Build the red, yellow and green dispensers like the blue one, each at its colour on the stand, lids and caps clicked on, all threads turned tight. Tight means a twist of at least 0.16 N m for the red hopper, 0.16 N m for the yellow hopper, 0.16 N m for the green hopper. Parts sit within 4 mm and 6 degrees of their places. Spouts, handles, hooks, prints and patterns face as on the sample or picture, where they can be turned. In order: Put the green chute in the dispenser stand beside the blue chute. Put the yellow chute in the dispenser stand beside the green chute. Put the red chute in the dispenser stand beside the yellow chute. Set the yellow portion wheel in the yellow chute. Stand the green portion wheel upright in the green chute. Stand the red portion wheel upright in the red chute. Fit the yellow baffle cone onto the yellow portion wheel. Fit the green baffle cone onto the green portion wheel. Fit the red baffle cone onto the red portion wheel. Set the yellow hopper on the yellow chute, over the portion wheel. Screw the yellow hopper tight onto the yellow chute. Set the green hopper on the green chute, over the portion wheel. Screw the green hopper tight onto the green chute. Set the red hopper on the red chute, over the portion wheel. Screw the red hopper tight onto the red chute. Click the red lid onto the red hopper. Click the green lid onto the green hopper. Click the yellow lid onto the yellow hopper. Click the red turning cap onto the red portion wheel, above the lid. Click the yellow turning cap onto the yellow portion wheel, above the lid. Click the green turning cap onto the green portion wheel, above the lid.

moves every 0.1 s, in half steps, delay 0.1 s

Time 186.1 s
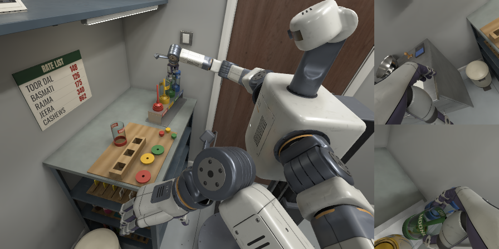C537 R478627543500600500487500599060t515507624i524581625m506583625r490542557l479541552e564594507 L493600298500600500600500493096t515512623i521394624m504394625r487393622l472396602e563573230

R500500500500498500500t501517499i499493500m500491499r499501499l500501499
Rt500508500i500497500m500496500r500501500
Rt500499500i500501500m500501500r500499500l500500501
R500500500500496500500t500497500i500502500m500502500r500499500l500499501
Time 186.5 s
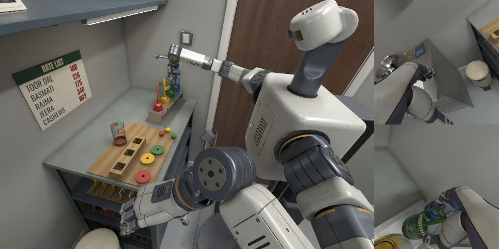C537 R478627543500600500486500599061t515507624i524582625m506584626r490542557l478541551e564594507 L493600298500600500600500493096t515512623i521394624m504394625r487393622l472396602e563573230

R500500500500478500500t500496500i500504500m500504500
R501500502500452500500t500494500i500510500m500507500r500500502l500500502
R503500501500424500500r500501504l500500503
R502500499500404500500t500499500r500499506l501499503
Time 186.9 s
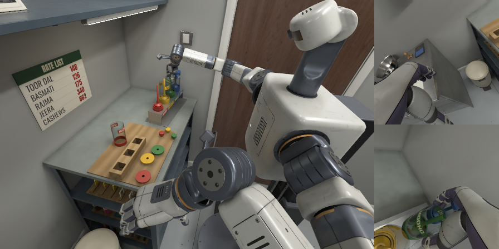C537 R478627544500600500455500590075t515501624i524590626m506591626r490541559l478541553e572590509 L493600298500600500600500493096t515512623i521394624m504394625r487393622l472396602e563573230

R502498499498400501500i500501500m501501500r500499503l501498504
R500498500498404501500r500500502
R498498501499408503500r500500502l501499503
R497500502499410503500
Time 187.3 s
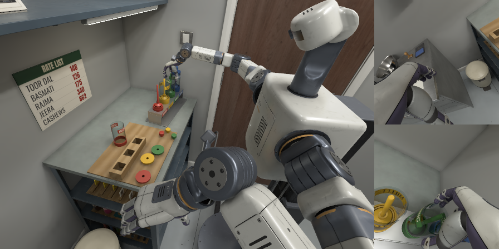C537 R479627543501600500408501540075t515502624i524592625m507592626r490541563l479539557e579584511 L493600298500600500600500493096t515512623i521394624m504394625r487393622l472396602e563573230

R499500503500412500500r500500502l500500502
R499500503500410500500r500500502
R498500501500408500500t500505500i500496500m500495500
R499502498500418500500i500495500
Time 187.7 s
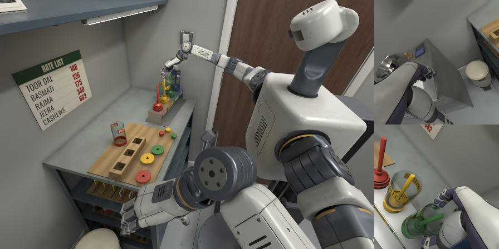C537 R479627544500600500402500478073t515502624i524591625m507591626r490541565l479539559e568591508 L493600298500600500600500493096t515512623i521394624m504394625r487393622l472396602e563573230

R498502497500432500500t500505500m500495500
R501500497500458500500t500505500i500495500m500495500
Rt500505500i500495500m500495500
R503500501502498499500t500499500i500495500m500495500
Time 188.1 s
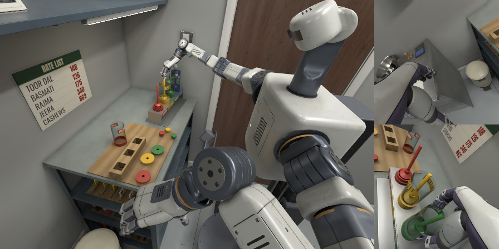C537 R478627543500600499415499448063t515507624i524585625m507585626r490541565l479539559e555591505 L493600298500600500600500493096t515512623i521394624m504394625r487393622l472396602e563573230

R502500503502502499500t500503500i500499500m500499499
R499502503502522499500t500510500i499497500m500497499r500500499l500501499e537502511
R501502502502546499500t501519499i499495500m500494499r500500497l501500497
R503500501500570500500t501520499i499492500m500492499l501501497
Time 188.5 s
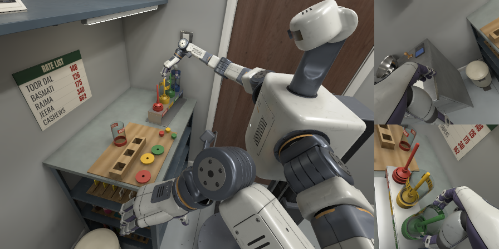C537 R478627544501600500408501462061t515508624i524584625m507584625r490541564l478539558e562591507 L493600298500600500600500493096t515512623i521394624m504394625r487393622l472396602e563573230

R503500501500586500500i499491500m499490499r500500497
R500500500501592502500i499490499r500500497l501501498
R499500498501590502500l500500498
R499500498500590500500r500500497l500500498
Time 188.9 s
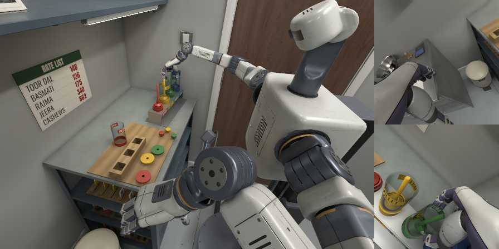C537 R479627544500600500403500523060t515509625i523584625m506584625r490541561l479540555e578585511 L493600298500600500600500493096t515512623i521394624m504394625r487393622l472396602e563573230

R499500498498592501500
R500500500498594501500t501518498r500501497l500501498
R500500500500598500500
R498500501500602500500
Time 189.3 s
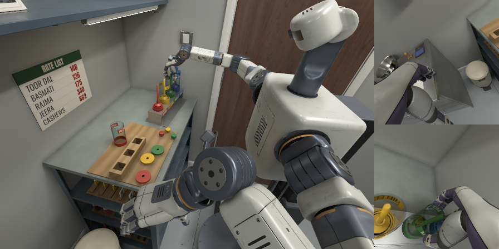C537 R479627544500600500438500578060t515509625i523584625m506584625r490541558l479540553e576587510 L493600298500600500600500493096t515512623i521394624m504394625r487393622l472396602e563573230

R497500499500588500500r499501498l500501498
R499500498500568500500
R500500500500538500500e464512491
hold
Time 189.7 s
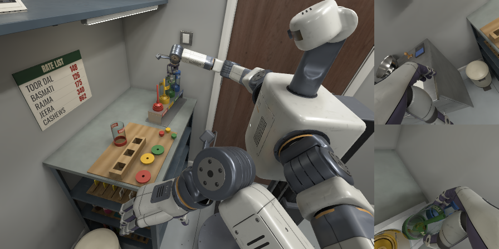C537 R478628544499600500482500598060t515509624i523584625m506584625r490542556l478541551e565594507 L493600298500600500600500493096t515512623i521394624m504394625r487393622l472396602e563573230

R503498501499502498500
hold
R499500498
hold
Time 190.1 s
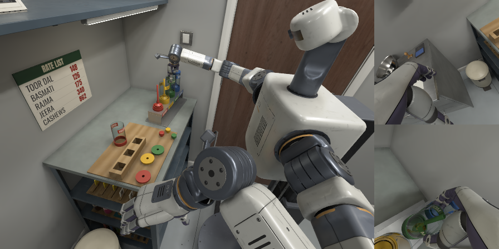C537 R478627544500600500483500599060t515509624i523584625m506584625r490542556l478541551e565593507 L493600298500600500600500493096t515512623i521394624m504394625r487393622l472396602e563573230

hold
Rt501516499i500492500m500492499r500501500
R500498500t500507500i500497500m500497500
Rt500499500i500501500m500501500r500499500
R500500500500496500500t500497500i500503500m500503500r500499500
R502500499500478500500t500495500i500505500m500505500
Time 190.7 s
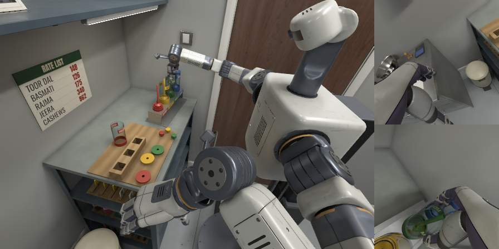C537 R478627544500600500482500598064t515507625i524586625m506586626r490542556l478541551e565593507 L493600298500600500600500493096t515512623i521394624m504394625r487393622l472396602e563573230

R502500499500452500500t500494500i500507500m500507500r500500503l500500502
R503500501500424500500t500496500i500505500m500505500r500499503l500499503
R501500502500404500500i500502500m500502500r500499507l501498506
R501498502498400501500
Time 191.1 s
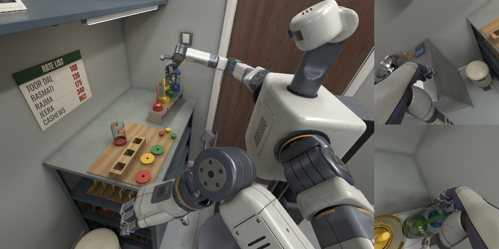C537 R479628544501600500438501578075t515502625i524592625m506592626r490541560l478540554e575587510 L493600298500600500600500493096t515512623i521394624m504394625r487393622l472396602e563573230

R500498500498406501500l500500503
R498498501499410503500r500500502l500500502
R498500501499412503500r500500502l500500502
R498500501500414500500r500500502l501499502
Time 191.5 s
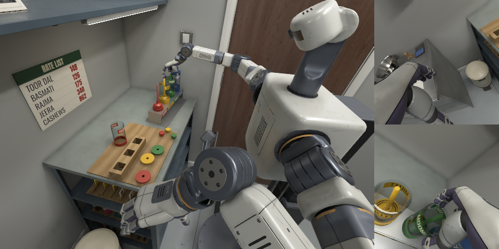C537 R479627544500600500403500524075t515502625i524592625m506591626r490540564l478540558e578585511 L493600298500600500600500493096t515512623i521394624m504394625r487393622l472396602e563573230

R499502503500410500500r500500502
R498502501500406500500t500504500i500495500m500495500
R499502498501414502500
R498500497501430502500t500504500i500495500
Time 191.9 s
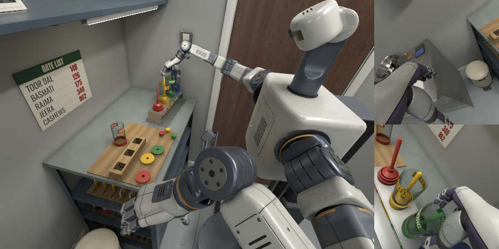C537 R478628544500600500407500462069t515504625i524588625m506588626r490540566l479539559e562592507 L493600298500600500600500493096t515512623i521394624m504394625r487393622l472396602e563573230

R501498497502458499500t500504500i500495500m501495500
Rt500504500i500495500m501495500
Rt500499500i500495500m500495500
R502500503500502500500t500502500i500499500m500499500
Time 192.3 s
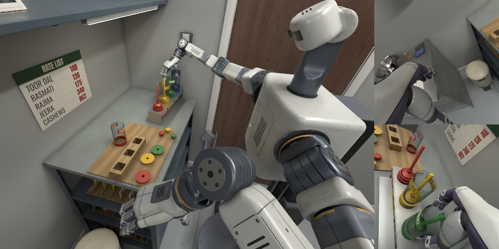C537 R478627543500600500416500446063t515506624i524584625m507584626r490540566l479539559e554590504 L493600298500600500600500493096t515512623i521394624m504394625r487393622l472396602e563573230

R501502502500522500500t501510500i500497500m500497499r500500498l500500499
R501502502500546500500t501518500i499495500m500494499r500500497l500500497e570506525
R504500502502570499500t502519499i499492500m500492499l501500497
R503500501500586500500i499490499m499491498r500500497
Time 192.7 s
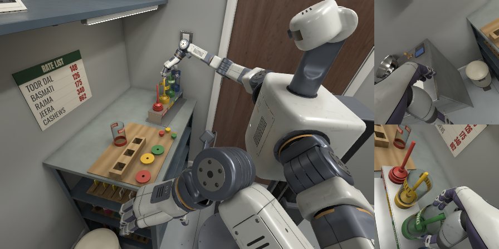C537 R478627544501600501404501473061t515508625i524584626m507584626r490540563l479539557e567591508 L493600298500600500600500493096t515512623i521394624m504394625r487393622l472396602e563573230

R501500497498592501500t501517498m499490498r500500497l501501497
R499500498498590501500
R499502498500590500500r500500497
R499500498500590500500m500491499r500501497l500500498
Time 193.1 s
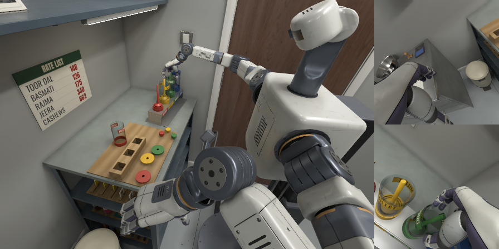C537 R478628544500600500407501536060t515508624i524583625m506583625r490540560l479540554e579584511 L493600298500600500600500493096t515512623i521394624m504394625r487393622l472396602e563573230

R500500500500590500500
R500502500500594500500
R498500501500600500500r500501498l500501498
R498500501500590500500
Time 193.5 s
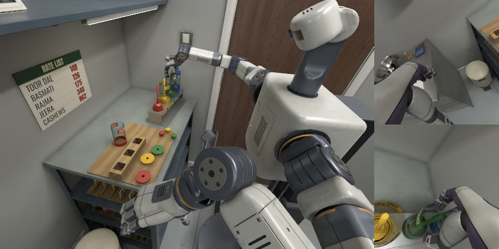C537 R478628544499600500450500586060t515508624i524583625m506583625r490541558l479540552e574589510 L493600298500600500600500493096t515512623i521394624m504394625r487393622l472396602e563573230

R499500498501570497500
R502500499501542497500r499501499l500501499
hold
hold
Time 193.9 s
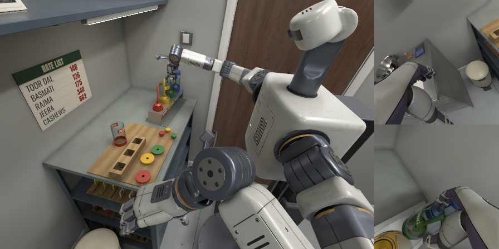C537 R478628544500600501481499598060t515508624i524583625m506583625r490542556l478541551e565594507 L493600298500600500600500493096t515512623i521394624m504394625r487393622l472396602e563573230

hold
hold
R499498498t501510500i499495500m500495499
Rt500501500i500499500m500499500
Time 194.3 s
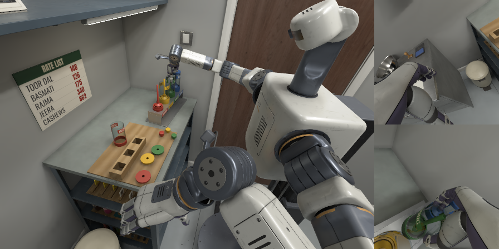C537 R478628544500600500480500598060t515508624i524583625m506583625r490542556l478542551e565594507 L493600298500600500600500493096t515512623i521394624m504394625r487393622l472396602e563573230

Rt500498500i500502500m500502500
R500500500498496501500t500496500i500504500m500504500
R500500500498476501500t500494500i500508500m500508500r500499502l500499501
R500500500500452500500t500495500i500507500l500499503
